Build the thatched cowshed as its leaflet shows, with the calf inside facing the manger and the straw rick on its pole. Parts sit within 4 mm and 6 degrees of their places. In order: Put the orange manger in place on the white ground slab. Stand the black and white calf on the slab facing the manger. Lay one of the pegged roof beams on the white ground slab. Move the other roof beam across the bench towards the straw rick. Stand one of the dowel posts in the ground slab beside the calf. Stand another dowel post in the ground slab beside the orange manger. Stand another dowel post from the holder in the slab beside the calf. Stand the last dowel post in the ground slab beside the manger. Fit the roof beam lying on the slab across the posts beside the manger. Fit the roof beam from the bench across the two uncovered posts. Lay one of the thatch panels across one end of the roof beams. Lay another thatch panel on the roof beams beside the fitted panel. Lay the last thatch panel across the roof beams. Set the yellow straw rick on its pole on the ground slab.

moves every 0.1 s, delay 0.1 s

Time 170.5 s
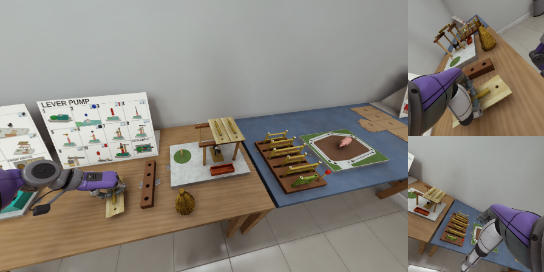C545 R598515278500600500500500600096t515488623i521606624m504606625r487607622e624528222 L414625301500600500410500456001t518466606i519444608m507456565r490459558e373535236 E500545

L530464517500504500500e502495513
L538471522500504500500
L542476525500503500500
L544481524499503500500
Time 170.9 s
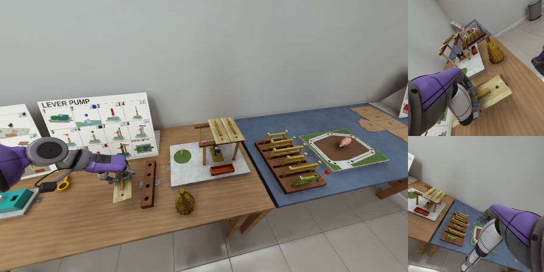C545 R598515278500600500500500600096t515488623i521606624m504606625r487607622e624529222 L427610308500600500408500461001t518466606i519444608m507455564r490458557e373533239 E500545

L545481526500503500500
L544481526500504500500
L546480526500504500500e518499540
L546480526501503499500e521497540
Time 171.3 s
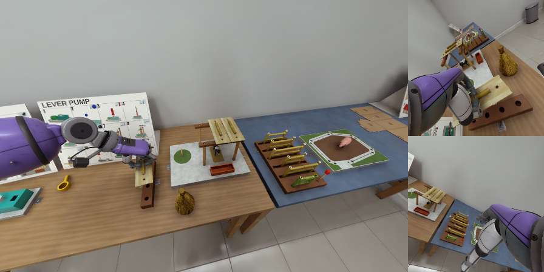C545 R598515278500600500500500600096t515488623i521606624m504606625r487607622e624529222 L445602319499600500406499466001t518466606i519444608m507455564r490458557e379535254 E500545

L544481525501503500500e523496538
L544481525500503500500e527496538
L545481525500503500500e530496538
L546481525500503499500e533495536
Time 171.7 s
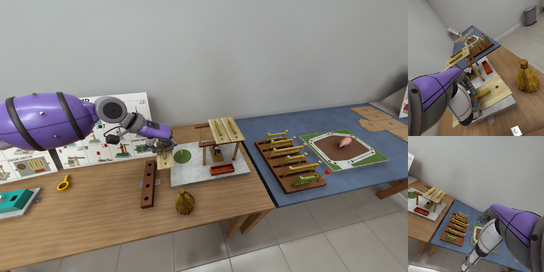C545 R598515278500600500500500600096t515488623i521606624m504606625r487607622e624529222 L463594329499600500405499470001t518466606i519444608m507455564r490458557e388533271 E500545

L545481525501503500500
L544480526501504500500
L545481526501504500500
L544481525501503500500
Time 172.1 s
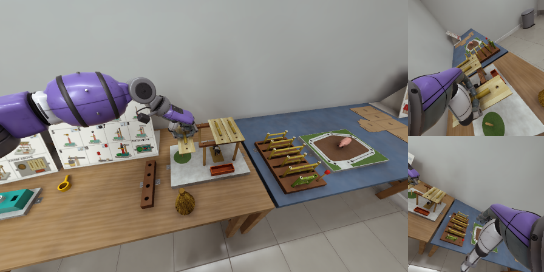C545 R598515278500600500500500600096t515488623i521606624m504606625r487607622e624529222 L480587339499600500403499474001t518466606i519444608m507455564r490458557e403532285 E500545

L541484523501503500500
L532492518e534496517
L519504511500502500500e522500510
L509509505
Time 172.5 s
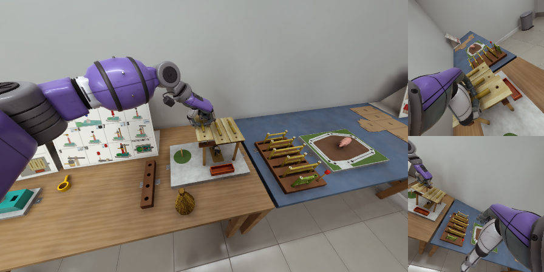C545 R598515278500600500500500600096t515488623i521606624m504606625r487607622e624529222 L497581349499600500402499479001t518466606i519444608m507455564r490458557e419530295 E500545

hold
L500501501501500499500
hold
hold
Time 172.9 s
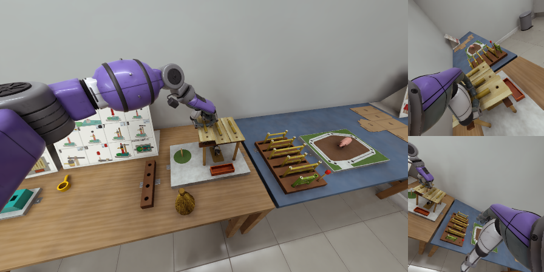C545 R598515278500600500500500600096t515488623i521606624m504606625r487607622e624529222 L498583349500600501402500480001t518466606i519444608m507455564r490458557e422531296 E500545

L500503500500499499500
L499506500500497499500
L499508500500497499500
L499509500
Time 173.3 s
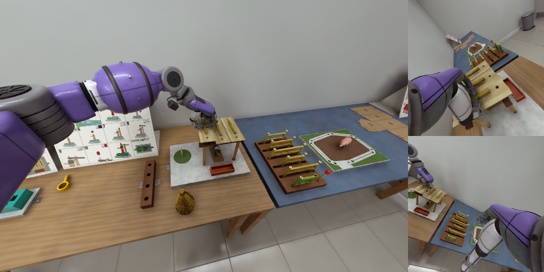C545 R598515278500600500500500600096t515488623i521606624m504606625r487607622e624529222 L498585349501600501403501477001t518466606i519444608m507455564r490458557e421532295 E500545

L500510500
L500509500
L501507500
L500507500
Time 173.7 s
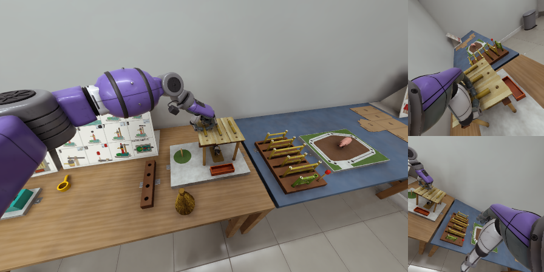C545 R598515278500600500500500600096t515488623i521606624m504606625r487607622e624529222 L498588349501600501403501477001t518466606i519444608m507455564r490458557e421534295 E500545

L500505500
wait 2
Lt500499499i500502499
Lt500500501i500501500
Lt500501500i500499500
Lt500502500i500498500
Lt500503500i500497500
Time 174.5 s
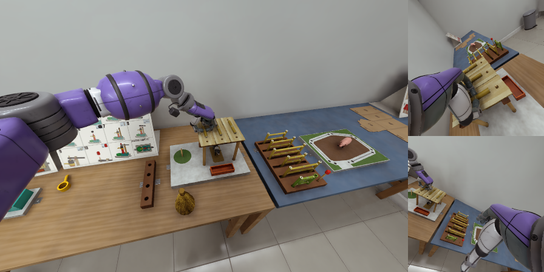C545 R598515278500600500500500600096t515488623i521606624m504606625r487607622e624529222 L498590350501600501403502477003t518467606i519443608m507455564r490458557e421535295 E500545

Lt500503500i500497500
Lt500505501i499493500m500501504r500501503
Lt500505501i499493501m500501507r500501505
Li499494500m500501507r500501505
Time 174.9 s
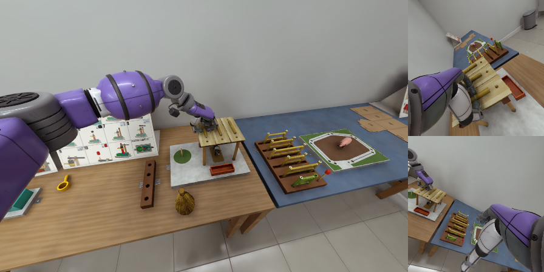C545 R598515278500600500500500600096t515488623i521606624m504606625r487607622e624529222 L498590349501600501403501477009t518471606i518437607m507456566r490459559e421535295 E500545

Li500499500m500500505r500501505
L500498500t500499500i500501500m500500504r500501505
L500492500t500495498i500505498m500500501r500500502
L500484500t500490496i501509496m500500497r500499498
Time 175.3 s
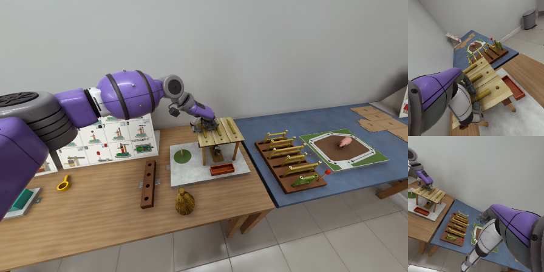C545 R598515278500600500500500600096t515488623i521606624m504606625r487607622e624529222 L498590349501600501403501477012t518473607i518435608m507456573r490460565e421534295 E500545

L500478500t501489496i502510496r500500497
L500478500t500502502i499497502m500500502r500500502
L500482500e499488500
L500489500m500500502
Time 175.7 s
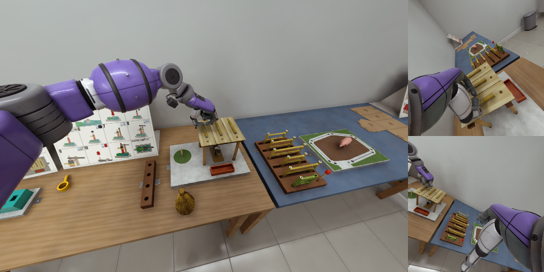C545 R598515278500600500500500600096t515488623i521606624m504606625r487607622e624529222 L498582349501600501403501477000t518464604i519443605m507457571r490460564e420531295 E500545

Lm499500501
hold
Lm500500501
hold
Li500499501
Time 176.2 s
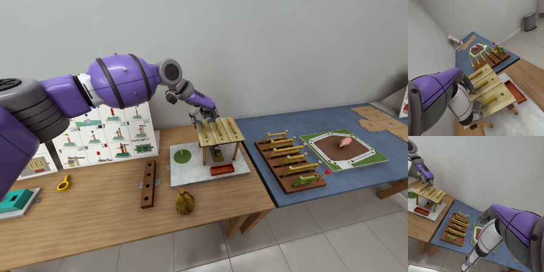C545 R598515278500600500500500600096t515488623i521606624m504606625r487607622e624529222 L498579349501600501403501477009t517470607i518436608m506457574r490459566e420529295 E500545

Lt500504506i499494508m499500507
Lt500517515i500481516m498492527
Lt500530517i502468515m499465545
Lt499533510i505468507m500442540
Lt499525502i505482501m501454522
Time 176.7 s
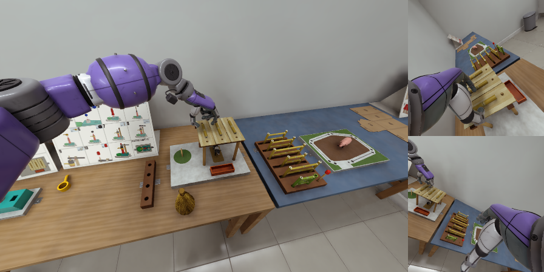C545 R598515278500600500500500600096t515488623i521606624m504606625r487607622e624529222 L498580349501600501403501477040t518487622i517415624m504448604r490459566e420529295 E500545

Lt498513498i505493499m502473503
Li503497500m501488500
Lm501492500
hold
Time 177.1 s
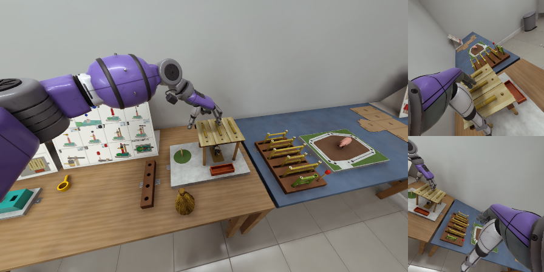C545 R598515278500600500500500600096t515488623i521606624m504606625r487607622e624529222 L498580349501600501403501477096t516511623i524395625m506398625r490459566e420529295 E500545

L500498500t500493501i500503501m500505500
L500490499500501500500t500487502i500508501m500511500
L499482495500502500500t500484501i500512500m500511500
L494481483500503500500t500487500m500512500
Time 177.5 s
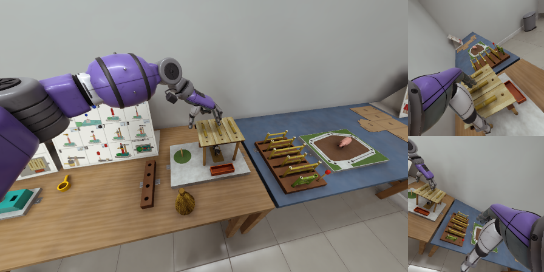C545 R598515278500600500500500600096t515488623i521606624m504606625r487607622e624529222 L498578349501600501403501477090t515505624i524400626m506400625r490459566e420528295 E500545

L490487469500504500500t500490500i500504498m500512500
L486499459500505500500t500489500i500506499m500512500e470496485
L485509455499505500500i500511500m500512500e468499482
L485514454499504500500t500495500i500512500m500505500
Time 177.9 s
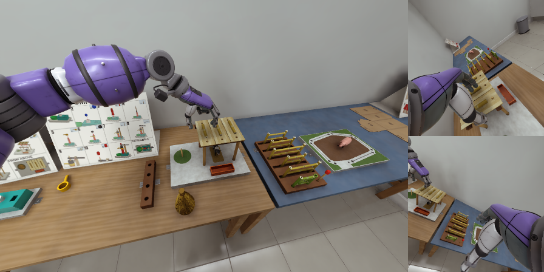C545 R598515278500600500500500600096t515488623i521606624m504606625r487607622e624529222 L495573338501600501402501483062t515489625i524410625m506415626r490459566e412526291 E500545

L485515453499504500500t500497500i500510500m500505500
L485514453499504500500t500498500i500505500m500504500
L484515452499505501500t500502500i500500501m500501500
L485515453499505501500t500493499i500504500m500504499r500500499e476503478
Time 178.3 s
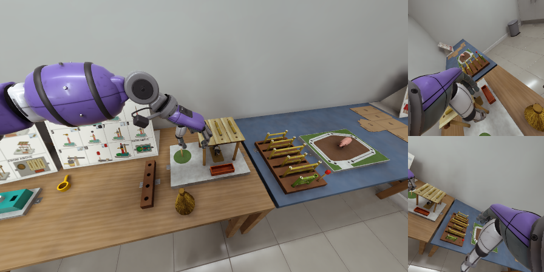C545 R598515278500600500500500600096t515488623i521606624m504606625r487607622e624529222 L488579319501600501401501488045t515484625i524423625m506423626r490459566e399527283 E500545

L485515454499504500500t500498500i500502500m500501500r500501500e478502477
L486514456499504500500t500493499i500504499m500504499r500500499
L488513463499504500500t500501500i500499500m500499500r500501500
L493515475i500499500
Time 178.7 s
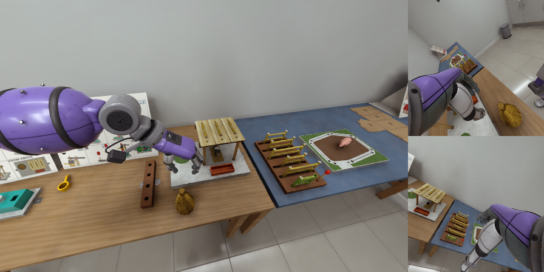C545 R598515278500600500500500600096t515488623i521606624m504606625r487607622e624529222 L482585300501600500400501494039t515480624i524426625m506426625r490460566e390529273 E500545

L497514488500502500500
L499509496
L499503499r500499500
hold
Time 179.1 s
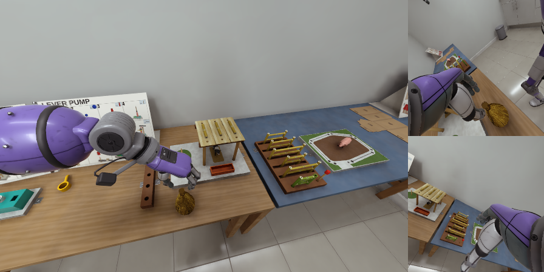C545 R598515278500600500500500600096t515488623i521606624m504606625r487607622e624529222 L480590293501600500400501497041t515481624i524425625m506425625r490460566e387532270 E500545

hold
L500507500t500497500i500503500m500503500
L500514501t500495500i500505500m500505500
L500520500499500501500i500505500
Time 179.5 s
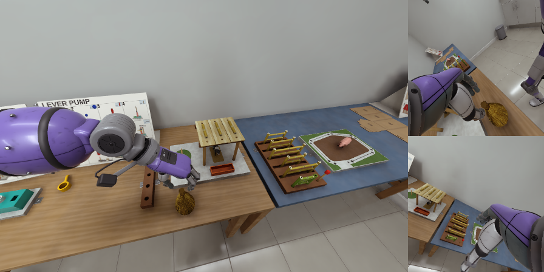C545 R598515278500600500500500600096t515488623i521606624m504606625r487607622e624529222 L480592293501600500400501497038t515480624i524426625m506426625r490460566e387532270 E500545

L500522500t500496500i500505500m500505500
L500520499t500497500i500505500m500504500
L500515500t500497500i500505500m500504500e502503502
L500508500t499496500i500505500m500505500
